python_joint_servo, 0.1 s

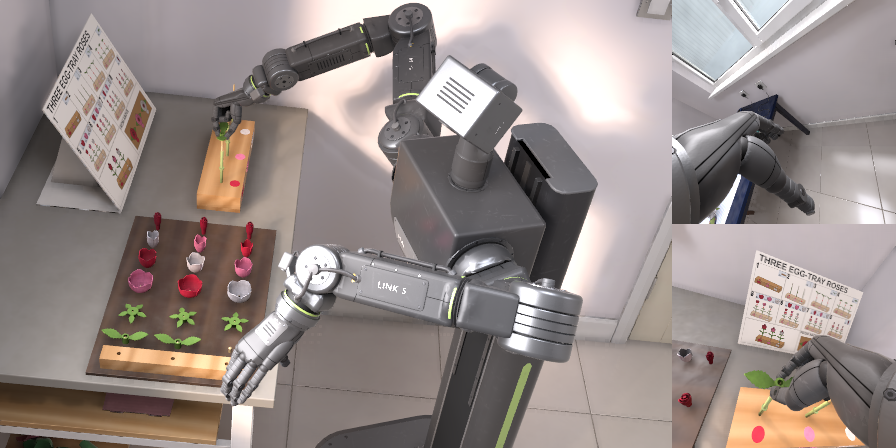R joints 55 120 -75 114 82 -29 56, 362 -554 184, 23 26 -94, 75 -67 0, 3, tips 13 27 104, 13 48 105, 6 38 53, -8 36 47, -18 35 43. L joints -18 131 32 118 93 -65 73, 484 272 353, 0 0 -100, -94 -34 0, 81, tips 13 10 103, 18 -89 104, 3 -90 105, -11 -90 102, -24 -88 86. Torso joints 688. Base. Camera 726 1116 1402, -28 -71 -65, -95 29 10
right.servo_j([0.954, 2.090, -1.305, 1.994, 1.436, -0.502, 0.971])
right.gripper.move(0.003)
right.move_thumb(0.013, 0.027, 0.104)
right.move_index(0.013, 0.048, 0.105)
right.move_middle(0.006, 0.038, 0.053)
right.move_ring(-0.008, 0.036, 0.047)
right.move_little(-0.018, 0.035, 0.043)
left.servo_j([-0.307, 2.288, 0.567, 2.059, 1.620, -1.140, 1.282])
left.gripper.move(0.081)
left.move_thumb(0.013, 0.010, 0.103)
left.move_index(0.018, -0.089, 0.104)
left.move_middle(0.003, -0.090, 0.105)
left.move_ring(-0.011, -0.090, 0.102)
left.move_little(-0.024, -0.088, 0.086)
torso.move(0.688)
base.move(0.000, 0.000, 0.000)

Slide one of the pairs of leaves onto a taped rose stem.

right.servo_j([0.946, 2.068, -1.357, 1.990, 1.356, -0.453, 1.032])
right.gripper.move(0.000)
right.move_thumb(0.013, 0.036, 0.102)
right.move_index(0.015, 0.040, 0.102)
